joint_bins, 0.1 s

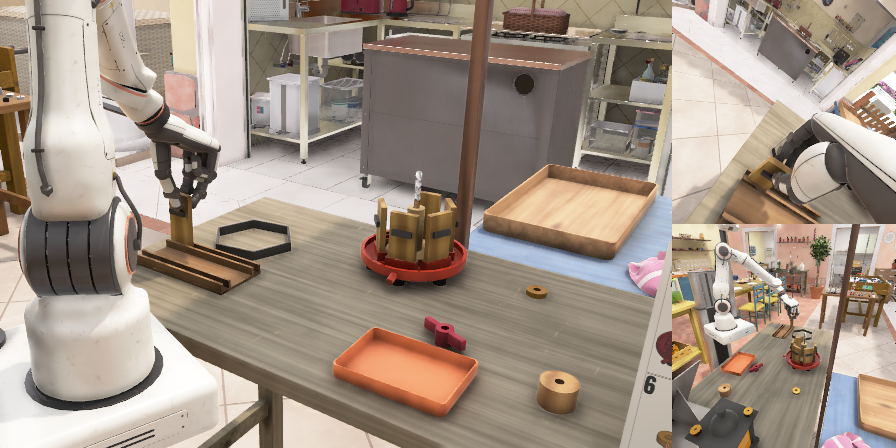R joints -60 4 125 -58 36 70, 380 423 116, 0 0 -100, 94 34 0, 7, tips 21 53 176, 34 81 178, 8 81 178, -14 58 82, -30 59 75. Torso joints 461. Base. Camera -152 -791 589, 56 74 -37, 80 -59 2

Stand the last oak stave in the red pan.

130 126 124 130 136 124 0 128 128 128 128 128 128 128 128 128 128 128 128 128 128 128 128 128 128 128
